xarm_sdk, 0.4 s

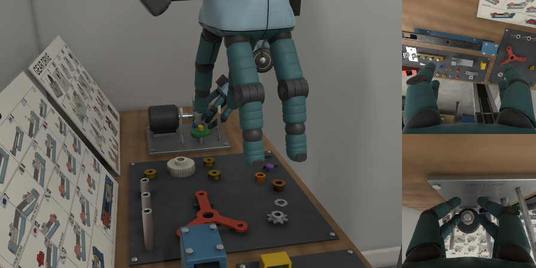R 302 -509 896, 70 -10 -70, 14 99 0, 27, tips 18 -21 131, 19 22 131, -19 22 131, -19 -22 131. L 489 163 1156, 0 0 -100, 0 -100 0, 112, tips 19 66 131, 19 -66 131, -19 -66 131, -19 66 131. Base. Camera 627 473 1286, -28 -88 -39, -95 31 -2
right.set_servo_cartesian([301.7, -508.7, 895.6, 179.7, 45.2, 171.5])
right.set_gripper_position(204)
right.move_thumb(18.5, -21.5, 131.4)
right.move_index(18.6, 21.5, 131.0)
right.move_middle(-18.6, 22.1, 131.3)
right.move_ring(-18.6, -22.2, 131.3)
left.set_servo_cartesian([488.8, 162.6, 1156.1, -179.9, 0.1, 0.0])
left.set_gripper_position(850)
left.move_thumb(18.6, 66.1, 131.0)
left.move_index(18.6, -66.1, 131.0)
left.move_middle(-18.6, -66.1, 131.0)
left.move_ring(-18.6, 66.2, 131.0)
base.move(0.0, 0.0, 0.0)

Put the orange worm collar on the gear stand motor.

right.set_servo_cartesian([260.1, -493.9, 897.5, 180.0, 37.4, 170.9])
right.set_gripper_position(231)
right.move_thumb(18.5, -23.5, 131.4)
right.move_index(18.6, 23.5, 131.0)
right.move_middle(-18.6, 22.9, 131.2)
right.move_ring(-18.6, -23.2, 131.3)
left.set_servo_cartesian([489.0, 162.6, 1156.0, -180.0, 0.0, 0.0])
base.move(0.1, 0.0, 0.0)
